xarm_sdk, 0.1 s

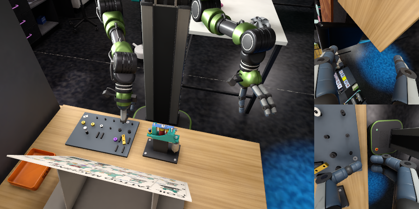R 417 -60 890, -19 -1 -98, -98 -3 19, 17, tips 0 -18 129, 12 16 130, -12 16 130. L 413 403 1009, 61 33 -72, -63 -34 -70, 126, tips 0 75 145, 12 -74 147, -12 -74 147. Base. Camera 952 165 1533, -68 -13 -72, -20 98 1
right.set_servo_cartesian([416.6, -60.3, 889.8, 169.0, -0.1, -88.5])
right.set_gripper_position(117)
right.move_thumb(0.0, -18.3, 129.3)
right.move_index(11.5, 16.1, 130.4)
right.move_middle(-11.5, 16.0, 130.4)
left.set_servo_cartesian([412.8, 403.5, 1008.8, -136.0, 0.1, -61.4])
left.set_gripper_position(850)
left.move_thumb(0.0, 75.2, 145.4)
left.move_index(11.5, -74.0, 146.5)
left.move_middle(-11.5, -74.0, 146.5)
base.move(0.0, 0.0, 0.0)

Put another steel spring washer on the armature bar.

right.set_servo_cartesian([425.5, -57.8, 887.4, 173.8, -0.2, -88.5])
right.set_gripper_position(66)
right.move_thumb(0.0, -14.0, 129.3)
right.move_index(11.5, 12.1, 130.4)
right.move_middle(-11.5, 12.1, 130.4)
left.set_servo_cartesian([412.8, 403.4, 1008.7, -136.0, 0.2, -61.4])
left.move_index(11.5, -74.1, 146.5)
left.move_middle(-11.5, -74.1, 146.5)
